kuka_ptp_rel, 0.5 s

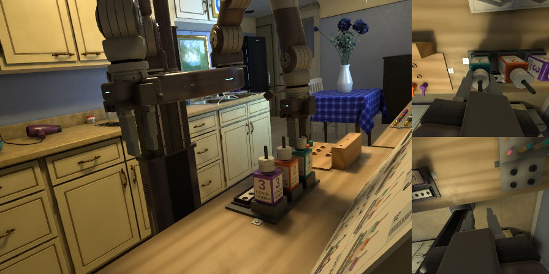R joints 39 13 36 114 0 18 -40, 285 -374 228, -1 1 -100, 1 -100 -1, 30. L joints -22 35 37 94 -1 14 11, 390 58 135, 1 0 -100, -20 -98 0, 36. Torso joints 882. Base. Camera 715 -634 347, -69 69 -23, 72 68 -11

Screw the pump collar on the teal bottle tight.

L: PTP_REL {A1 0.04, A2 0.75, A3 -1.21, A4 0.97, A5 0.16, A6 -0.61, A7 -62.43}
L: GRIP(31.6)
